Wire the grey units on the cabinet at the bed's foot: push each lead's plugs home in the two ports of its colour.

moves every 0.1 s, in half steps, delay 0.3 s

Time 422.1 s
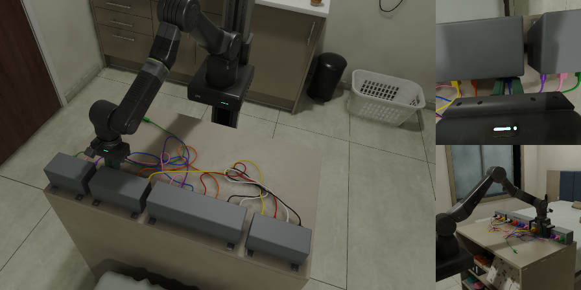C547 R426715409495599484404500530014e478603475

hold
R501498498498500501511
R502498501
hold
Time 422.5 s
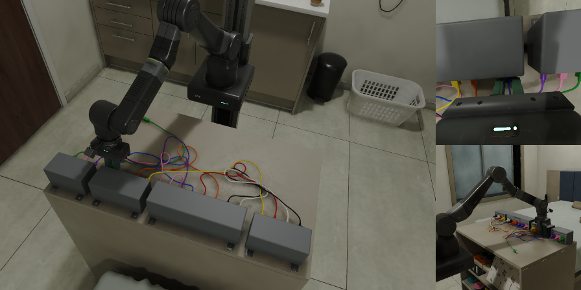C547 R426715409495599485404500530014e478603475

hold
R501498502
hold
R501498502
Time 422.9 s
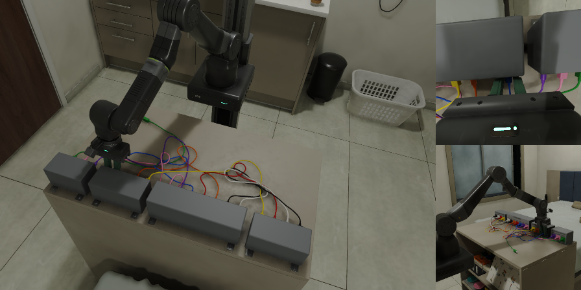C547 R426715408495599484404500530025e478603475

hold
hold
R506478516500502500500
R509458534500508500500
R515460558500524500500
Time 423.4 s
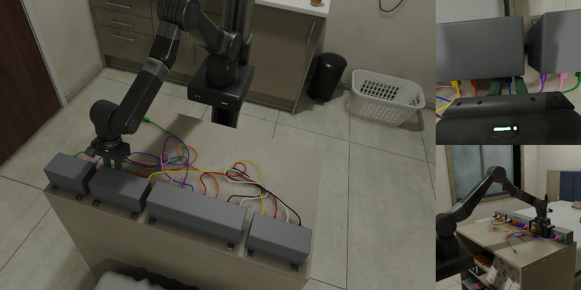C547 R426715409495599484404500530025e478603476

R520476578500540500504
R520488586500554500500
R519496588500560500500
R519500582500562500500
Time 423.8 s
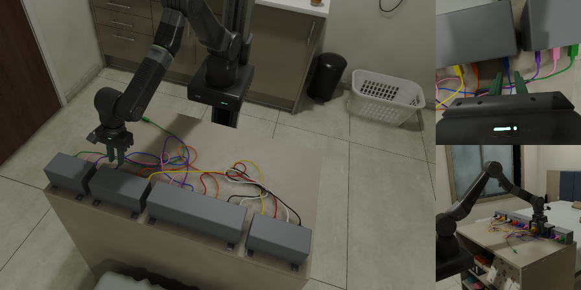C547 R429709418493598484409500542025e481595481

R518498578500564500500
R519498576500564500500
R517500573500564500500
R517500573502564501500
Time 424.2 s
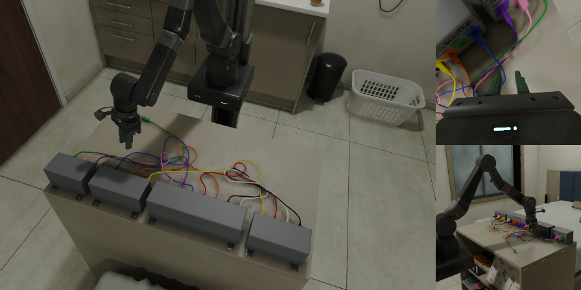C547 R433708437487598489437500578029e485586491

R517498573502564499500
R519498576500564500500
R518500579500564500500
R518502584500562500500
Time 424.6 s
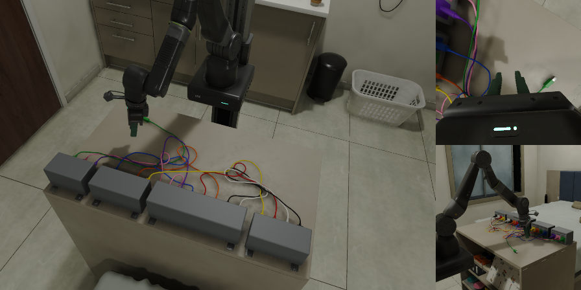C547 R436708453483598497482500598029e488580497

R520506584500558500500
R519508574500546500500
R513510558500530500500
R509508536500516500500
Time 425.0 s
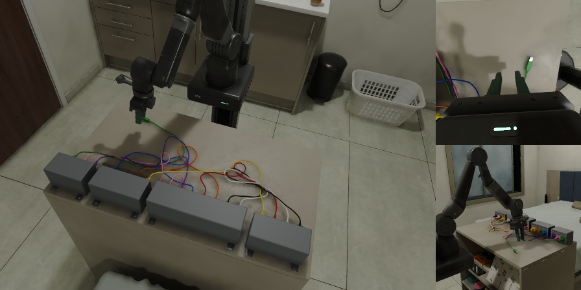C547 R440708471483598505530500595029e490576503

R505504518500508500500
hold
hold
hold
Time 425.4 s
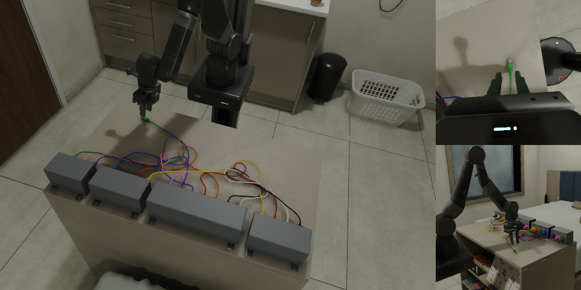C547 R443710481485599508549501587029e490574507

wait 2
R499518504502504501500
R496536505502506501500
R496538505
R496530505
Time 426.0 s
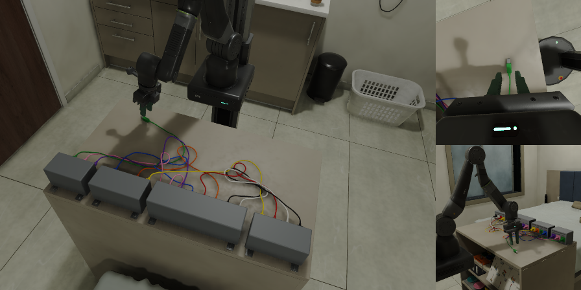C547 R443711482485598508550500587029e490574507

R497524503
R499520504
R499516504
R499512502
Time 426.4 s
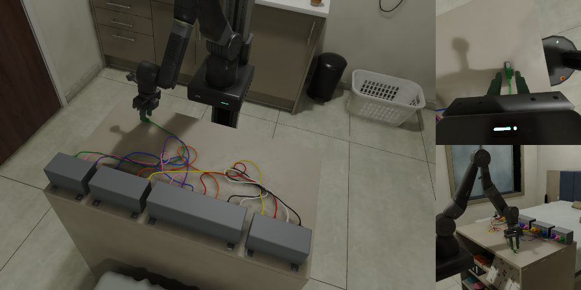C547 R442719483485598509552500586029e485579501

hold
hold
R501498502500500500471
hold
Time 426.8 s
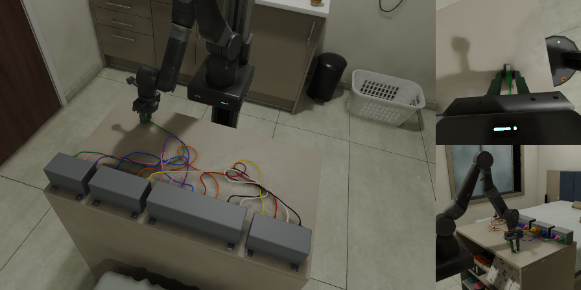C547 R441722483485598509551500586029e483581499

hold
hold
hold
hold
hold
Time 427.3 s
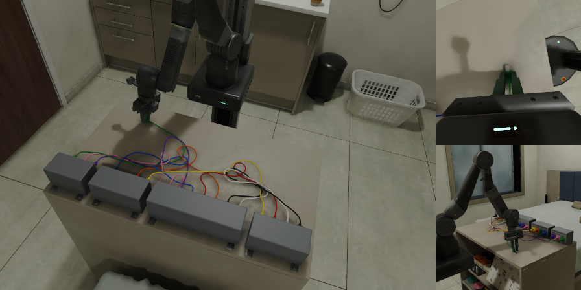C547 R441722483485598509551500586012e483581499

hold
R499496496498498499500
R497492489498496499500
R492490483500492500500
R490490476500488500500
R487490473500488500500
R485490471499488502500
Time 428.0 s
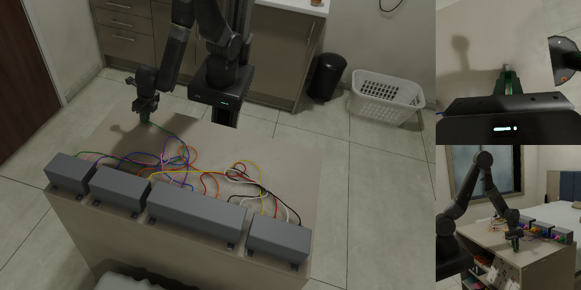C547 R440721481485599509549500587012e483581499

R486490469490486506500
R484490467481484507500
R484492467475484510500
R484494467468486512500
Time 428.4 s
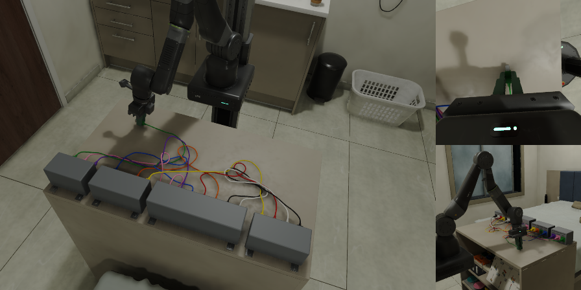C547 R437720475484598506541501591012e483582498

R486494469463486513500
R485494471461486512500
R487498473462488510500
R490500476462490508500
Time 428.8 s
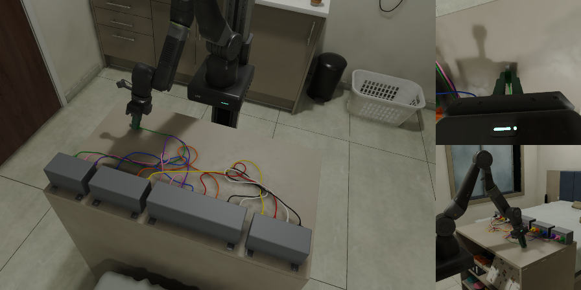C547 R433718467476596483529523593012e483581500

R492500483461492508500
R495500488458496509500
R499500496461498508500
R501500498465500507500
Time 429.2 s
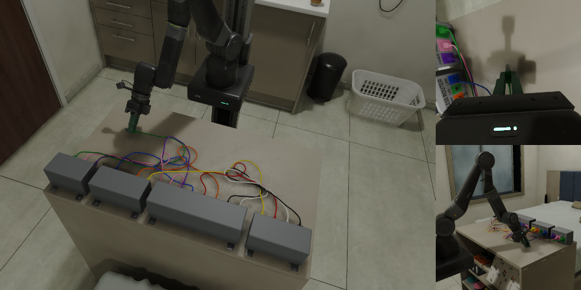C547 R430718461472585455518551584012e478582501

R500498500469500506500
R502498501476500506510
R501500502484500504509
R502500501
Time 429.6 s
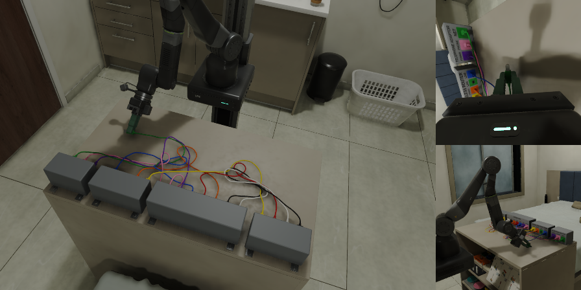C547 R430719460469567433514573566012e469589499

hold
hold
hold
hold
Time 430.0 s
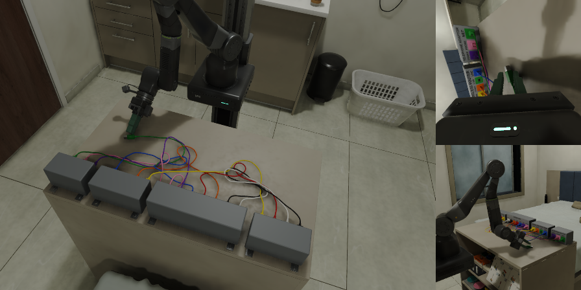C547 R430719460468560427512580559021e463593497

hold
R502498499
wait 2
R503496505
R505494505
R504492507506504500500
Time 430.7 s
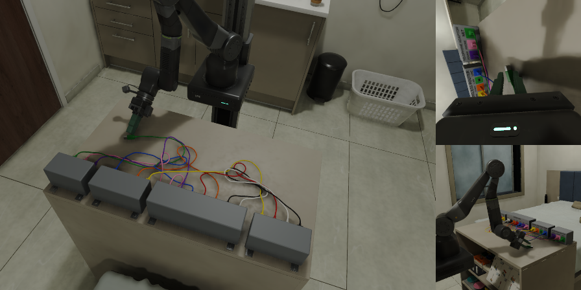C547 R430719460468560427512580559021e464593496

R506492508516506496500
R507490504524506494500
R505486504529508493508
R506486502531506492500
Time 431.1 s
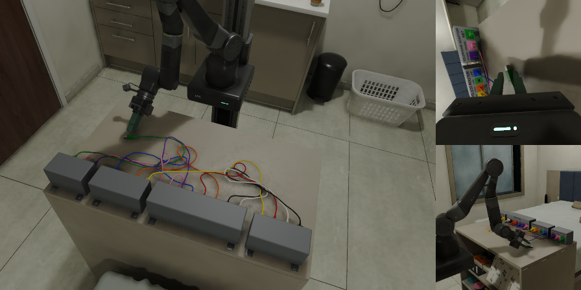C547 R430718461467563429514577562021e465592497

R506488500534504491500
R503490497536502491500
R504490495538498492500
R504490495538488492500
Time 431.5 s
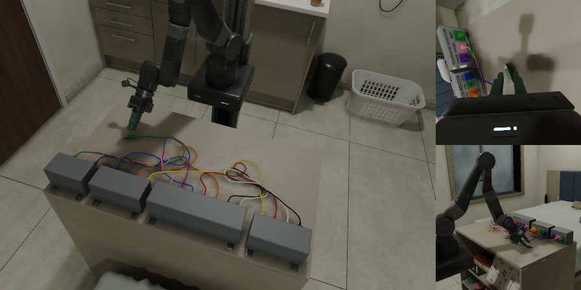C547 R431715461468578447521561577021e477583501

R504490495538478492500
R506492493537470494500
R504492495536464496500
R504492495534464499500
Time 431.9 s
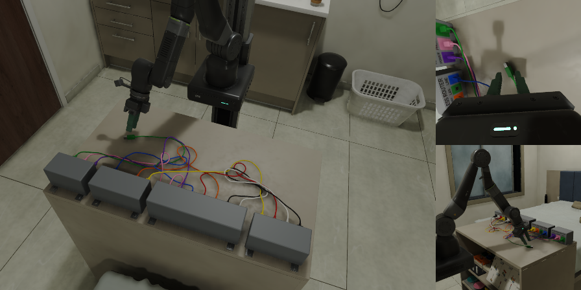C547 R432713460475592469519536591029e484579503

R504492495529464502500
R503492497522468502500
R502494499516476502500
R502496501508486500500
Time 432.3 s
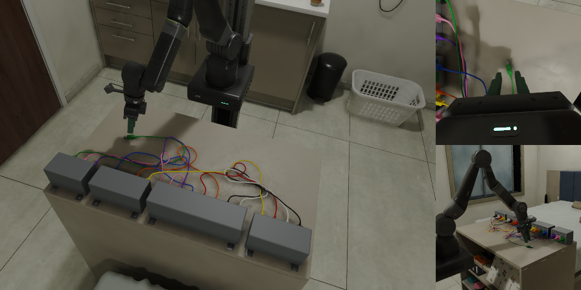C547 R432711458483598489494510599029e485580500

hold
hold
hold
R502500501
